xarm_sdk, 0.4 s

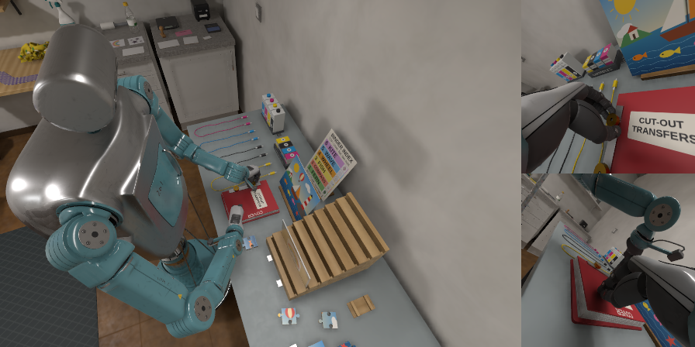R 321 55 36, 12 50 -86, 19 84 51, 0, tips 15 48 122, 24 52 126, 7 52 126. L 392 200 48, 1 0 -100, -53 -85 0, 23, tips 16 -28 124, 24 -66 125, 6 -66 126. Base. Camera 362 -462 1020, 6 59 -80, 100 -8 1
right.set_servo_cartesian([321.5, 54.8, 36.5, 149.2, 0.1, 166.9])
right.set_gripper_position(0)
right.move_thumb(15.4, 48.0, 121.7)
right.move_index(24.2, 52.0, 126.2)
right.move_middle(6.7, 51.9, 125.8)
left.set_servo_cartesian([391.7, 200.0, 48.1, 180.0, -0.4, -32.2])
left.set_gripper_position(204)
left.move_thumb(15.5, -28.1, 124.1)
left.move_index(24.0, -66.3, 125.2)
left.move_middle(6.3, -66.0, 125.8)
base.move(0.0, 0.0, 0.0)

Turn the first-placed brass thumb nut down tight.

right.set_servo_cartesian([321.3, 53.0, 28.4, 150.0, 0.0, 166.7])
right.move_thumb(16.2, 46.7, 121.7)
right.move_index(23.4, 47.6, 124.3)
right.move_middle(6.0, 47.4, 123.7)
left.set_servo_cartesian([392.0, 199.1, 47.1, 179.9, -0.3, -32.3])
left.set_gripper_position(45)
left.move_thumb(15.9, -34.7, 122.6)
left.move_index(23.1, -62.6, 124.3)
left.move_middle(6.3, -62.2, 124.4)
base.move(0.1, 0.0, 0.0)
